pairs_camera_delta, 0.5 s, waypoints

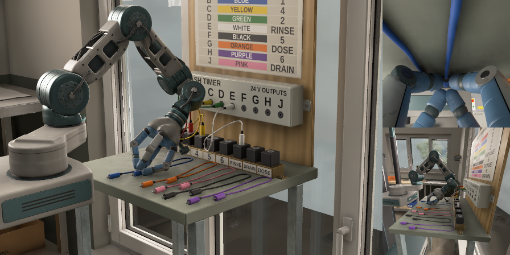R -139 108 1741, -54 76 -36, 14 -34 -93, 9, tips 0 -18 155, 18 0 155, 0 10 152, -10 0 152. Base. Camera 523, -2 -97 -23

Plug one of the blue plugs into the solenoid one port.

position x=+5 y=-38 z=-4 rotation rx=+10.3 ry=-8.4 rz=-1.1 grip=-9 thumb thumb_x=+0 thumb_y=+3 thumb_z=-1 index index_x=-6 index_y=+0 index_z=-3 middle middle_x=+0 middle_y=+0 middle_z=+0 ring ring_x=+0 ring_y=+0 ring_z=+0 | base forward=+0 left=+0 turn_left=+0.0
